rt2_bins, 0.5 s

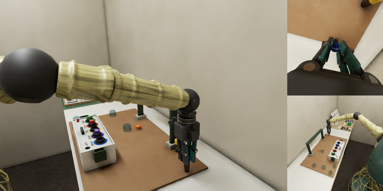R 875 -578 79, 1 -2 -100, 100 -7 1, 21. Base. Camera 435 -1068 538, 45 84 -30, 87 -48 -5

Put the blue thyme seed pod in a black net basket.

0 128 129 142 128 128 128 208 128 128 128
